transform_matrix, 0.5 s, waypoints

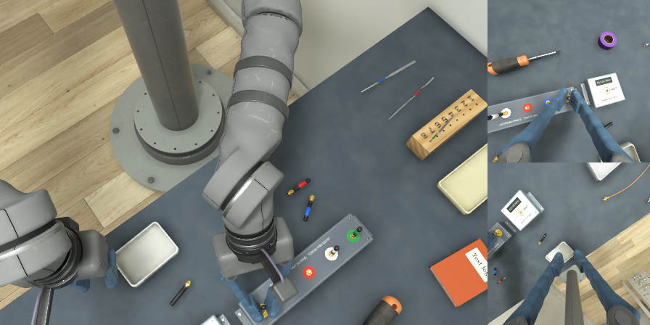R 620 -305 156, 0 0 -100, -34 -94 0, 22. L 764 -115 81, 49 -13 -86, -22 -97 2, 6. Camera 801 -167 821, -33 18 -93, 48 88 0
right matrix: 0.939 -0.344 0.002 0.620 -0.344 -0.939 0.001 -0.305 0.002 -0.001 -1.000 0.156; gripper: 0.022
left matrix: 0.845 -0.225 0.486 0.764 -0.186 -0.974 -0.127 -0.115 0.502 0.017 -0.865 0.081; gripper: 0.006

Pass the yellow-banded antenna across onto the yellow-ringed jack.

right gripper: 0.021
left matrix: 0.845 -0.225 0.485 0.764 -0.185 -0.974 -0.130 -0.114 0.501 0.020 -0.865 0.076; gripper: 0.000
